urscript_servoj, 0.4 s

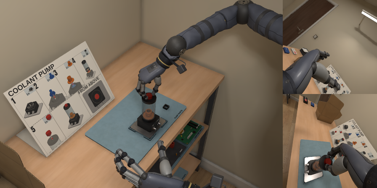R joints 84 52 -96 98 71 -45 23, 594 -201 1040, 0 0 -100, 86 51 0, 17, tips 14 30 124, 25 61 125, 7 63 125, -10 42 57, -22 41 51. L joints -2 31 -1 129 15 -19 103, 532 206 1227, 60 -79 11, -77 -61 -19, 96, tips 15 12 123, 21 -106 124, 4 -106 125, -13 -107 122, -28 -104 102. Torso joints 815. Camera 426 673 1860, 16 -72 -68, -97 -23 0
servoj([1.4671, 0.9121, -1.6754, 1.7125, 1.2422, -0.7837, 0.3986]) # right
rq_move(209) # right
set_thumb([0.014, 0.030, 0.124]) # right
set_index([0.025, 0.061, 0.125]) # right
set_middle([0.007, 0.063, 0.125]) # right
set_ring([-0.010, 0.042, 0.057]) # right
set_little([-0.022, 0.041, 0.051]) # right
servoj([-0.0434, 0.5331, -0.0220, 2.2465, 0.2566, -0.3267, 1.8063]) # left
rq_move(0) # left
set_thumb([0.015, 0.012, 0.123]) # left
set_index([0.021, -0.106, 0.124]) # left
set_middle([0.004, -0.106, 0.125]) # left
set_ring([-0.013, -0.107, 0.122]) # left
set_little([-0.028, -0.104, 0.102]) # left
set_torso([0.815])

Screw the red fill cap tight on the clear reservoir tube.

servoj([1.4232, 0.7988, -1.6266, 1.8138, 0.7982, -1.2510, 1.3526]) # right
rq_move(248) # right
set_thumb([0.018, 0.056, 0.114]) # right
set_index([0.021, 0.046, 0.120]) # right
set_middle([0.006, 0.049, 0.120]) # right
set_ring([-0.010, 0.043, 0.056]) # right
set_little([-0.021, 0.041, 0.051]) # right
servoj([-0.0453, 0.5342, -0.0202, 2.2474, 0.2574, -0.3259, 1.8068]) # left
